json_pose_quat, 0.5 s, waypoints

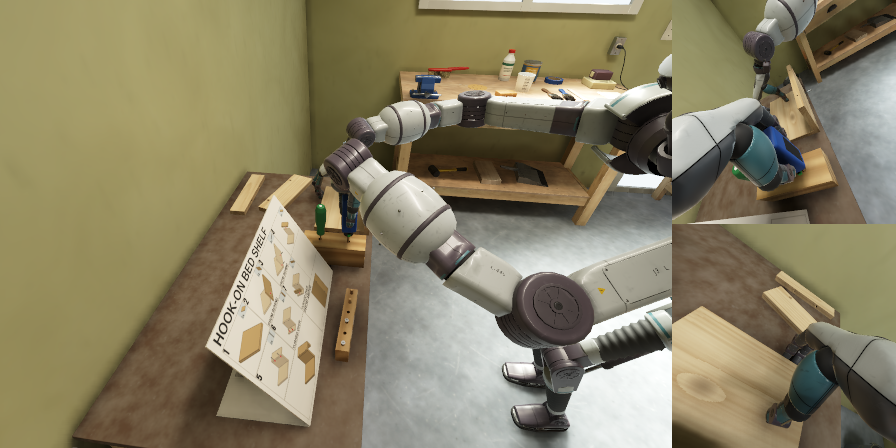R 951 -271 28, -14 1 -99, 99 1 -14, 90, tips 21 3 153, 30 113 155, 5 113 154. L 868 46 167, 1 1 -100, -19 98 0, 35, tips 21 -30 153, 31 -85 154, 6 -86 154. Base. Camera 812 788 727, 10 -78 -62, -99 -13 1
{"right": {"position": [0.951, -0.271, 0.028], "rotation": [0.051, -0.701, -0.710, 0.046], "gripper": 0.090, "thumb": [0.021, 0.003, 0.153], "index": [0.030, 0.113, 0.155], "middle": [0.005, 0.113, 0.154]}, "left": {"position": [0.868, 0.046, 0.167], "rotation": [0.005, -0.095, 0.995, 0.003], "gripper": 0.035, "thumb": [0.021, -0.030, 0.153], "index": [0.031, -0.085, 0.154], "middle": [0.006, -0.086, 0.154]}, "base": [0.000, 0.000, 0.000]}

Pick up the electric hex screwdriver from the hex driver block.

{"right": {"position": [0.952, -0.271, 0.022], "rotation": [0.050, -0.701, -0.709, 0.047], "gripper": 0.076, "thumb": [0.022, 0.011, 0.154], "index": [0.030, 0.112, 0.154], "middle": [0.006, 0.113, 0.154]}, "left": {"position": [0.869, 0.045, 0.197], "rotation": [0.004, -0.091, 0.996, -0.001], "gripper": 0.020, "thumb": [0.026, -0.075, 0.135], "index": [0.030, -0.055, 0.144], "middle": [0.006, -0.070, 0.148]}, "base": [0.001, 0.000, 0.000]}
